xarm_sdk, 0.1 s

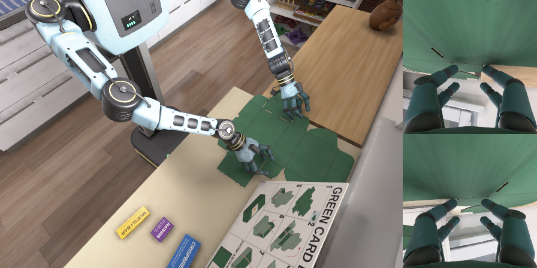R 695 -56 771, 73 21 -65, -16 98 13, 41, tips 18 -29 132, 19 28 131, -19 28 131, -19 -28 131. L 694 238 771, 73 -20 -65, 15 98 -13, 41, tips 18 29 131, 19 -28 131, -19 -28 131, -19 28 131. Base. Camera 718 -396 1443, -36 39 -85, 78 62 -5
right.set_servo_cartesian([695.4, -56.3, 771.0, 168.4, 48.5, -179.3])
right.set_gripper_position(310)
right.move_thumb(18.1, -29.3, 131.6)
right.move_index(18.6, 27.6, 130.7)
right.move_middle(-18.6, 27.6, 130.7)
right.move_ring(-18.6, -27.6, 130.7)
left.set_servo_cartesian([693.8, 237.7, 770.9, -168.4, 48.4, 180.0])
left.set_gripper_position(311)
left.move_thumb(18.2, 29.3, 131.3)
left.move_index(18.6, -27.8, 130.9)
left.move_middle(-18.6, -27.8, 130.9)
left.move_ring(-18.6, 27.8, 130.9)
base.move(0.0, 0.0, 0.0)

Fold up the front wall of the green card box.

right.set_servo_cartesian([676.6, -56.7, 768.2, 167.9, 48.2, -179.8])
right.set_gripper_position(314)
right.move_thumb(19.2, -29.5, 131.5)
right.move_index(18.6, 27.4, 130.8)
right.move_middle(-18.6, 27.4, 130.8)
right.move_ring(-18.6, -27.4, 130.8)
left.set_servo_cartesian([675.1, 237.3, 769.0, -167.8, 48.2, 180.4])
left.move_thumb(19.2, 29.7, 131.5)
left.move_index(18.6, -28.2, 131.4)
left.move_middle(-18.6, -28.2, 131.4)
left.move_ring(-18.6, 28.3, 131.4)
base.move(-0.3, -0.2, 0.0)
